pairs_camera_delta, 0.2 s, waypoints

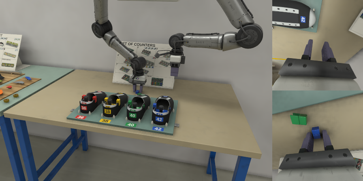R 12 -4 1335, -2 92 40, -97 -12 22, 30. L 209 -97 1155, -2 92 40, 25 -38 89, 30. Base. Camera 538, 2 -92 -39

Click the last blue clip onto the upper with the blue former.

R: position x=+0 y=+0 z=+0 rotation rx=+0.0 ry=+0.0 rz=+0.0 grip=-30 | L: position x=+0 y=+1 z=+0 rotation rx=+0.0 ry=-0.1 rz=+0.2 | base forward=+0 left=-1 turn_left=+0.0
